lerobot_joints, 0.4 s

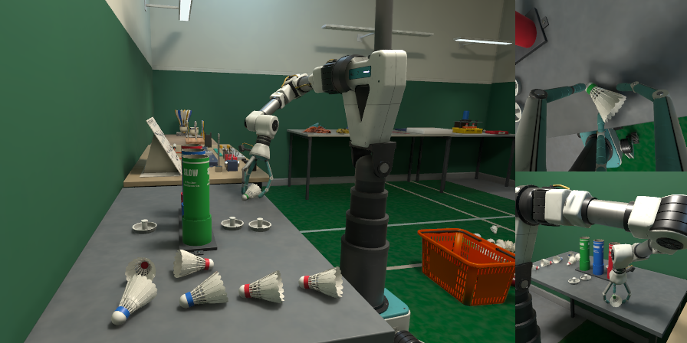R joints 86 95 -116 129 -116 42 7, 342 -303 26, 31 21 -93, -77 -52 -37, 70, tips 0 -41 200, 36 21 199, -36 21 199. Torso joints 315. Base. Camera 699 935 374, -29 -94 -20, -96 29 2
{"j1.pos": 85.7, "j2.pos": 94.5, "j3.pos": -116.1, "j4.pos": 129.1, "j5.pos": -115.8, "j6.pos": 42.1, "j7.pos": 7.3, "grip.pos": 40, "thumb_x.pos": 0.0, "thumb_y.pos": -41.4, "thumb_z.pos": 200.0, "index_x.pos": 35.7, "index_y.pos": 20.8, "index_z.pos": 199.1, "middle_x.pos": -36.1, "middle_y.pos": 20.6, "middle_z.pos": 199.1, "t1.pos": 314.9, "forward.pos": 0.0, "left.pos": 0.0, "turn_left.pos": 0.0}

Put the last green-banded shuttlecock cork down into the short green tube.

{"j1.pos": 85.7, "j2.pos": 94.5, "j3.pos": -116.1, "j4.pos": 129.1, "j5.pos": -115.9, "j6.pos": 42.1, "j7.pos": 7.4, "grip.pos": 28, "thumb_x.pos": 0.0, "thumb_y.pos": -28.9, "thumb_z.pos": 199.8, "index_x.pos": 25.5, "index_y.pos": 14.7, "index_z.pos": 200.1, "middle_x.pos": -25.9, "middle_y.pos": 14.5, "middle_z.pos": 200.1, "t1.pos": 314.9, "forward.pos": 0.0, "left.pos": -0.2, "turn_left.pos": 0.0}
